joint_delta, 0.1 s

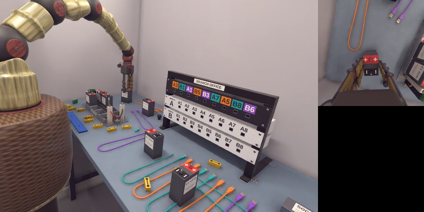R joints -20 51 17 55 0 56 100, 757 266 96, 0 0 -100, -99 -17 0, 46. Torso joints 312. Base. Camera -89 -748 440, 73 60 -33, 65 -75 9

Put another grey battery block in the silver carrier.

R501470498516504514502487 B500500500
